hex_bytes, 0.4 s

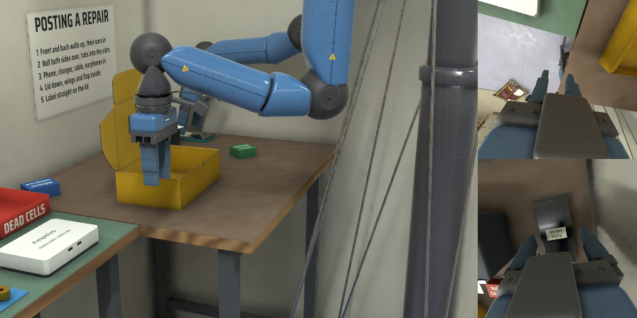R -151 455 1824, -25 96 11, 40 0 91, 88. L -153 370 1105, 0 100 0, 32 0 95, 35. Base. Camera 492, 0 29 96, 100 0 0

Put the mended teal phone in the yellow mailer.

7B38008D88007F97F9371800800800800800800A0E800800800
